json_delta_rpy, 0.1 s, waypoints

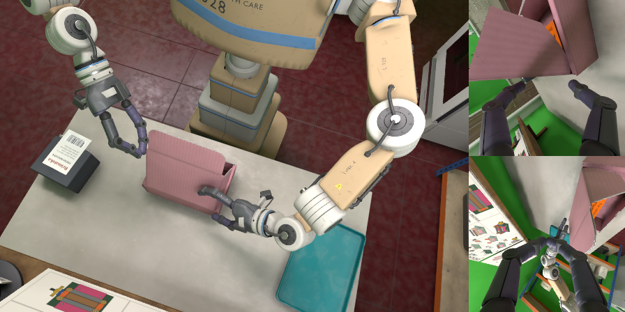R 503 -47 290, 43 62 -66, -86 5 -51, 0, tips 0 -8 146, 0 5 147. L 519 116 122, -1 -81 -59, 32 55 -77, 72, tips 0 45 146, 0 -44 147. Base. Camera 650 189 854, -35 -9 -93, -39 92 6

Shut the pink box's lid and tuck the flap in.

{"right": {"position": {"x": -36.9, "y": 60.3, "z": 0.0}, "rotation": {"roll": -3.2, "pitch": -3.9, "yaw": 2.1}, "thumb": {"thumb_x": 0.0, "thumb_y": 2.0, "thumb_z": -2.0}, "index": {"index_x": 0.0, "index_y": -4.1, "index_z": -1.9}}, "left": {"position": {"x": 1.9, "y": -14.4, "z": -12.0}, "rotation": {"roll": -0.6, "pitch": 1.7, "yaw": 1.6}, "grip": 0.55, "thumb": {"thumb_x": 0.0, "thumb_y": -2.0, "thumb_z": 0.0}, "index": {"index_x": 0.0, "index_y": 2.0, "index_z": 0.0}}, "base": {"forward": 0.0, "left": -0.1, "turn_left": 0.0}}
